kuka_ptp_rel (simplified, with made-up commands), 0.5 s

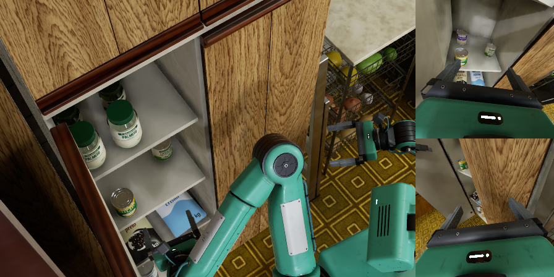R joints 33 39 -18 144 -110 65 9, 446 -86 849, 45 84 -29, 88 -48 -2, 110. L joints 140 -12 93 140 104 107 -123, 397 458 955, 94 -13 -33, -10 -99 12, 110. Torso joints 335. Camera -216 555 2418, 47 -18 -86, -44 -90 -5

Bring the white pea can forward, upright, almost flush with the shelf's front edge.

R: PTP_REL {A1 0.15, A2 -0.04, A3 0.01, A4 -0.12, A5 0.09, A6 0.06, A7 -0.02}
SET_torso({t1 -44.1})
